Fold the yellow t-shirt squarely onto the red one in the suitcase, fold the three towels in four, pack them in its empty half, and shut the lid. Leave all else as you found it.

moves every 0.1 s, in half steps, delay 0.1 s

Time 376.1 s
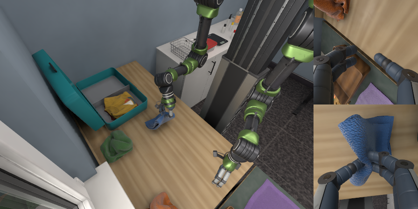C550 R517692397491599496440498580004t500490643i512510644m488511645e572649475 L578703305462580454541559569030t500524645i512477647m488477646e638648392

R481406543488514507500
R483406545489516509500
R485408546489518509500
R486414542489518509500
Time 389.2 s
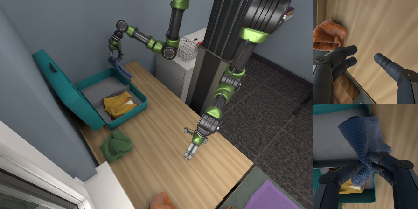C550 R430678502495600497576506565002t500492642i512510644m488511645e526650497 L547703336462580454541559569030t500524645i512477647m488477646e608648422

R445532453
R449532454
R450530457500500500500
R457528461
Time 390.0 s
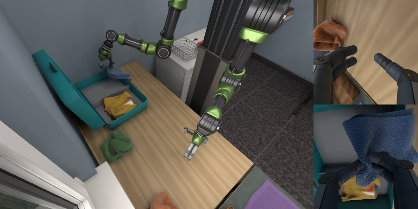C550 R416687490496600497576505565002t500492642i512510644m488511645e516648497 L547703336462580454541559569030t500524645i512477647m488477646e608648422

hold
R502498501
hold
hold
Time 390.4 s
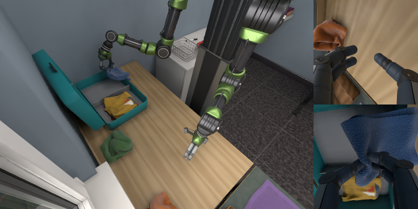C550 R416687490495600497576506565002t500492642i512510644m488511645e516648497 L547703336462580454541559569030t500524645i512477647m488477646e608648422

hold
hold
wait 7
R493508494501500498500
R484516485
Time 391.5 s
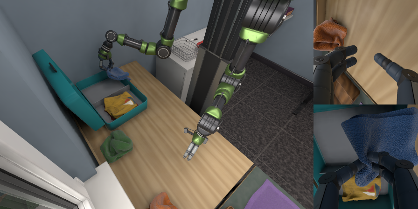C550 R416687490496600497576505565002t500492642i512510644m488511645e516648497 L547703336462580454541559569030t500524645i512477647m488477646e608648422

R474528476503500497500
R466534472
R463538469503500497500
R460542466503500497500
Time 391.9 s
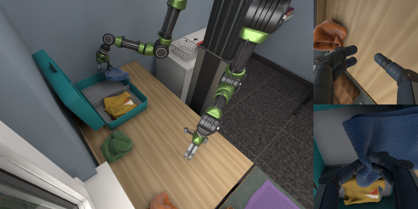C550 R411693485498600498576503565002t500492642i512510644m488511645e511647496 L547703336462580454541559569030t500524645i512477647m488477646e608648422

R459542463503502497500
R459544463503502497500
R459546463503502497500
R460546464503500497500
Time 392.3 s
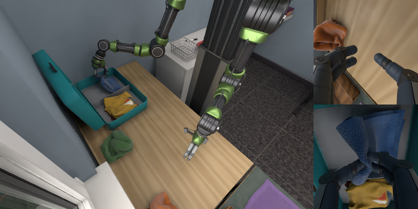C550 R404700480500600500576500565001t500492642i512510644m488511645e504645495 L547703336462580454541559569030t500524645i512477647m488477646e608648422

R460546464
R460546464503500497500
R460546466
R462548466503500497500
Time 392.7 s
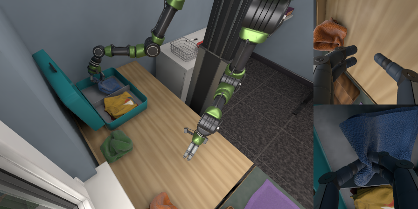C550 R397708474502600502576497565001t500492642i512510644m488511645e495642493 L547703336462580454541559569030t500524645i512477647m488477646e608648422

R465548469503500497500
R467548470503500497500
R472542473503500497500
R477536479503500497500
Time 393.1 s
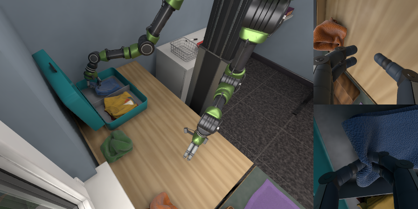C550 R391716469505600503576494565001t500492642i512510644m488511645e485637490 L547703336462580454541559569030t500524645i512477647m488477646e608648422

R485522485
hold
R499502498
hold
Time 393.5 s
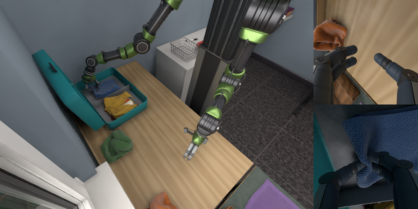C550 R389719467506600504576493565001t500492642i512510644m488511645e481634489 L547703336462580454541559569030t500524645i512477647m488477646e608648422

R502498501
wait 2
R501502498
R499508498
R497518495
R495524495502500499500
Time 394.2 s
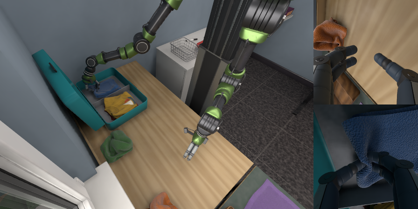C550 R389720467506600504576493565001t500492642i512510644m488511645e480633488 L547703336462580454541559569030t500524645i512477647m488477646e608648422

R495524495
R497520495
R499512498
hold
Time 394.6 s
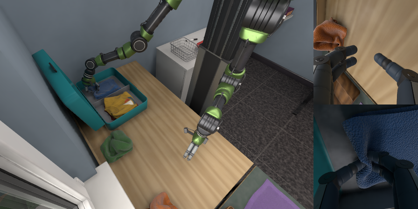C550 R388724466506600505576492565001t500492642i512510644m488511645e475630487 L547703336462580454541559569030t500524645i512477647m488477646e608648422

hold
hold
hold
R500498500t500522487i500482492m500480491
R499498498t500508495i500495497m500492496
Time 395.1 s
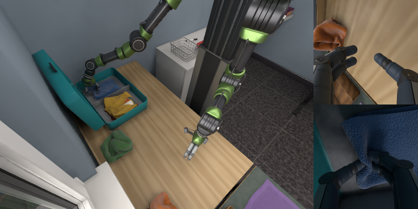C550 R388724466506600505576492565001t500492642i512510644m488511645e475630487 L547703336462580454541559569030t500524645i512477647m488477646e608648422

Rt500488502i500510501m500508501
Rt500480503i500517502m500515501
Rt500479503i500518502m500516501
Ri500512502m500512501
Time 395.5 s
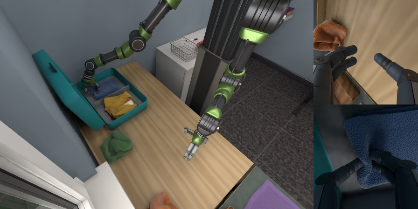C550 R387724466506600505576492565023t500480644i512520645m488520646e474629487 L547703336462580454541559569030t500524645i512477647m488477646e608648422

Rt500495501i500505501m500505501
Ri500501500
Rt500502500i500499500
hold
R504496501
hold
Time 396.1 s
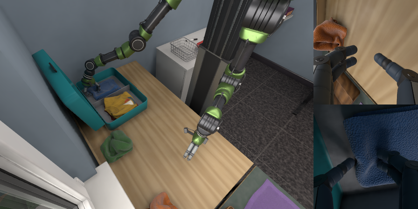C550 R387724466506600505576492565039t500472645i512527647m488527647e474630487 L547703336462580454541559569030t500524645i512477647m488477646e608648422

hold
hold
hold
R501486498
R499474498498500501500
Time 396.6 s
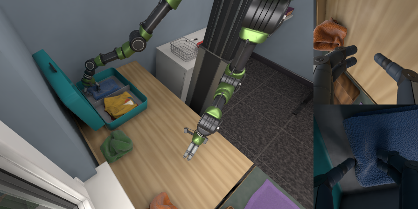C550 R388724466506600505576492565038t500472645i512527647m488527647e475630487 L547703336462580454541559569030t500524645i512477647m488477646e608648422

R499462498496500505500
R501452498493500509500
R504446501493500509500
R508442502493500509500
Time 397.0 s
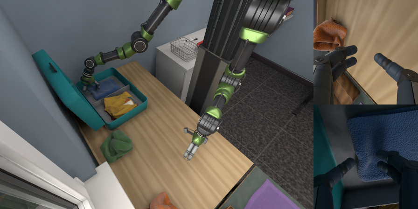C550 R387719465504600503576495565038t500472645i512527647m488527647e480634488 L547703336462580454541559569030t500524645i512477647m488477646e608648422

R509444505493500509500
R511448505493500509500
R511452505494500507500
R511458505496500505500
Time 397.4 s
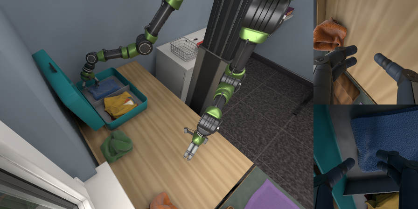C550 R388710466499600500576501565038t500472645i512527647m488527647e487638490 L547703336462580454541559569030t500524645i512477647m488477646e608648422

R507470504
hold
hold
hold
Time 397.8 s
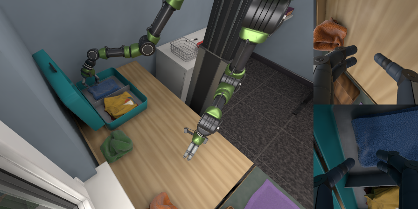C550 R389706466497600498576503565038t500472645i512527647m488527647e489639490 L547703336462580454541559569030t500524645i512477647m488477646e608648422

hold
hold
R513484498498492501500i500501500
R523468494496484505500t500499500
R534452491496472507500
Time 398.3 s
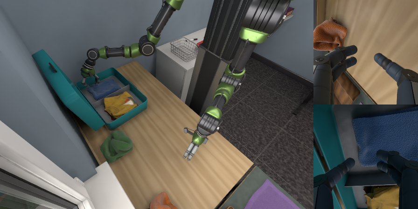C550 R390704466497600498574504567039t500472645i512527647m488527647e490640491 L547703336462580454541559569030t500524645i512477647m488477646e608648422

R541440489497464512500t500498500i500502500m500501500
R545436488497456512500t500499500
R549434483496454513500t500499500m500502500
R548440476496452513500
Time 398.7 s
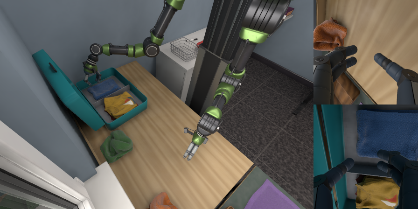C550 R396695464491599495558510581041t500470645i512529647m488528647e497643492 L547703336462580454541559569030t500524645i512477647m488477646e608648422

R548450470498452514500t500499500
R545462461498452514500
R544472454500452515500i500501500
R543480450500454515500
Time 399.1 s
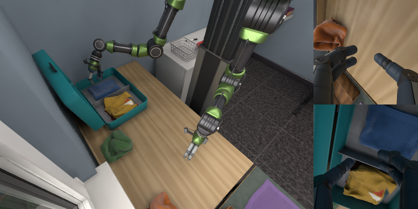C550 R403688458485598491534514593043t500470645i512529647m488529647e503645492 L547703336462580454541559569030t500524645i512477647m488477646e608648422

R545484446502454515500t500499500m500501500
R543488446502454515500
R543486446501452517500i500501500
R543490446501452517500
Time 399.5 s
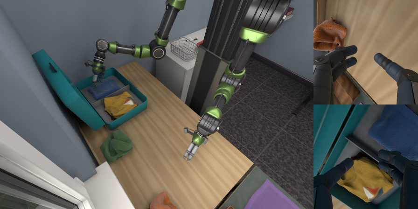C550 R410686450479597487508514599044t500469645i512530647m488530647e507646491 L547703336462580454541559569030t500524645i512477647m488477646e608648422

R543488446501454517500
R543490444502454515500
R541490443502454515500t500499500i500501500m500501500
R540494441502454515500
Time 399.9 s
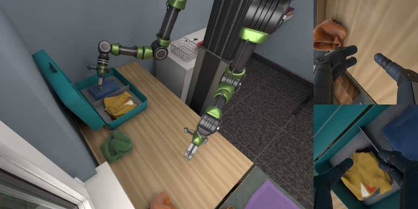C550 R416684441474595483481513597045t500469645i512530647m488530647e509647490 L547703336462580454541559569030t500524645i512477647m488477646e608648422

R537496438504454516500i500501500
R536500433508454515500t500499500m500501500
R532502430510454515500t500499500i500501500m500501500
R532506430510454515500
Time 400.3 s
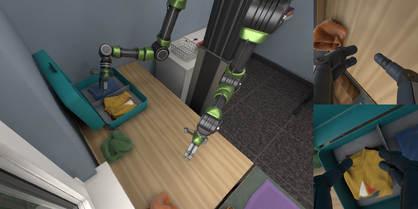C550 R421684430471593479456507590047t500468645i512531647m488531647e510647488 L547703336462580454541559569030t500524645i512477647m488477646e608648422

R531508430510454515500t500499500i500501500m500501500
R531508428510454515500
R529508427510454515500t500499500i500501500m500501500
R531506430510454515500m500501500
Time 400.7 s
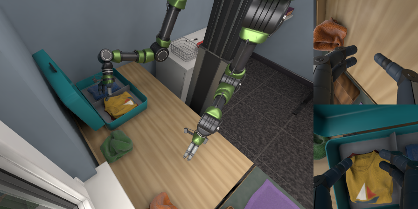C550 R426686419468592477435497576048t500467645i512532647m488532647e508646484 L547703336462580454541559569030t500524645i512477647m488477646e608648422

R529508435510456515500
R525506441509462513500
R521504450507470510500
R516502467504480507500
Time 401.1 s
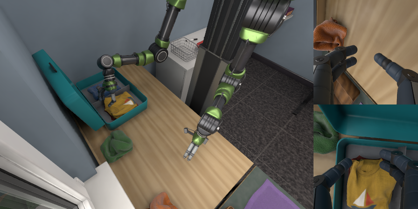C550 R430687409467591475421488560049t500467645i512532647m488532647e506645480 L547703336462580454541559569030t500524645i512477647m488477646e608648422

hold
hold
hold
hold
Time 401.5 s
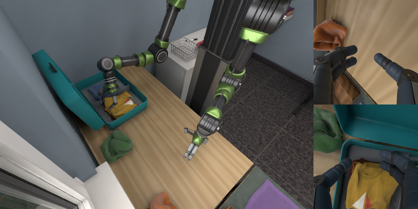C550 R431687406466590474418486556049t500467645i512532647m488532647e506645479 L547703336462580454541559569030t500524645i512477647m488477646e608648422

hold
hold
R499498502
hold
R499498502
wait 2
B500503500
B498514500
B496529500
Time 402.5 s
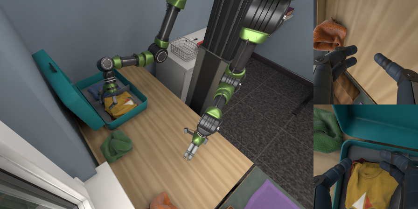C550 R431687406466590474418486556049t500467645i512532647m488532647e507644477 L548702335462580454541559569030t500524645i512477647m488477646e609648421

B494543500
B493553500
B492559500
B492560500
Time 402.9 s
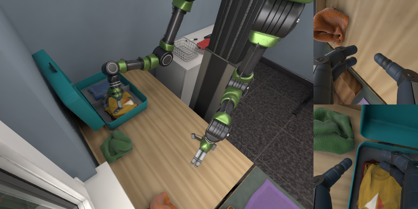C550 R444687393466590474418486556049t500467645i512532647m488532647e522645463 L561703323462580454541559569030t500524645i512477647m488477646e623648407

B493555500
B495545500
R494502507 B496532500
B498517500
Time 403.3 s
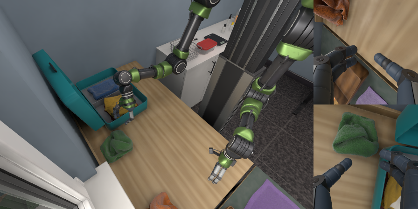C550 R459687377466590474418485556049t500467645i512532647m488532647e535644449 L576703306461580454541559570030t500524645i512477647m488477646e637648393

hold
hold
hold
hold
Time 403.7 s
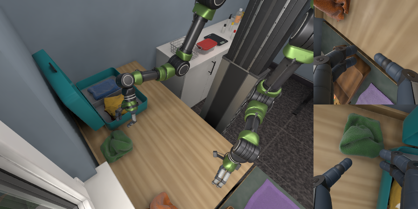C550 R460687376466590474418486556049t500467645i512532647m488532647e536644448 L577702306462580454541559569030t500524645i512477647m488477646e638648392

hold
hold
hold
hold
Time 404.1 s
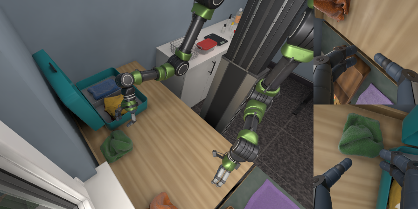C550 R460687376466590474418486556049t500467645i512532647m488532647e536644448 L578703305462580454541559569030t500524645i512477647m488477646e638648392

hold
hold
hold
hold
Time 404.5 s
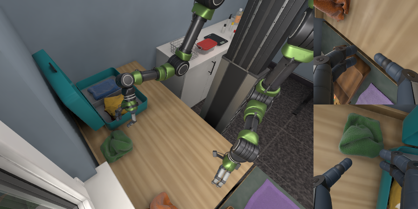C550 R460687376466590474418486556049t500467645i512532647m488532647e536644448 L577703305462580454541559569030t500524645i512477647m488477646e638648392

R502500499t500499500i500501500m500501500
R498510491498498499500
R492524483496496499500
R487538473494494498500
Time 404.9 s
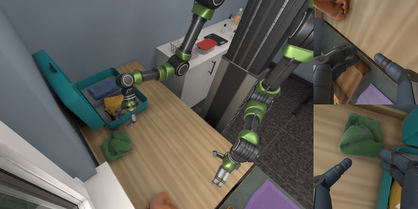C550 R460688375466590474418486556050t500466645i512533647m488533647e535644448 L577703305462580454541559569030t500524645i512477647m488477646e638648392

R485546466492492498500t500499500i500501500m500501500
R482554460490490499500
R483558458488490499500
R483562458488490499500
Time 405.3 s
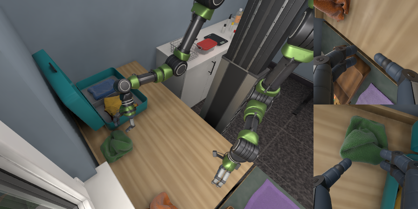C550 R457696370469590468416489552051t500465645i512534647m488533647e531642445 L577703305462580454541559569030t500524645i512477647m488477646e638648392

R483562458488490499500
R484564460490490499500
R485568465490492499500
R486568469490492499500
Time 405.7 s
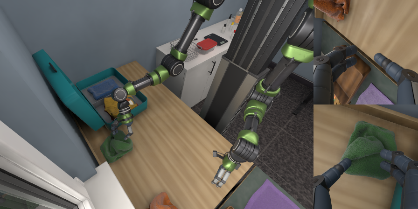C550 R454706362472588461413493548052t500465645i512534647m488534647e524638440 L577703305462580454541559569030t500524645i512477647m488477646e638648392

R489564474490494499500
R493558481
R497550489
R500534494
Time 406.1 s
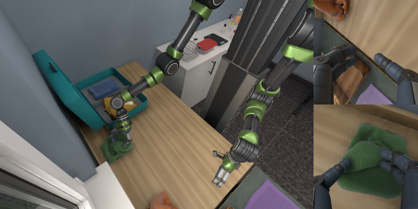C550 R452716358473586456411496546052t500465645i512534647m488534647e516632435 L577703305462580454541559569030t500524645i512477647m488477646e638648392

R501516498499500502500
hold
hold
hold
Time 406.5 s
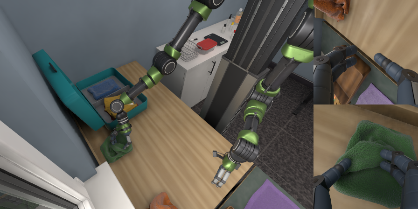C550 R452720357473586456411495546052t500465645i512534647m488534647e515630433 L577703305462580454541559569030t500524645i512477647m488477646e638648392

R503502503
R503504503
R503508503
R503510503
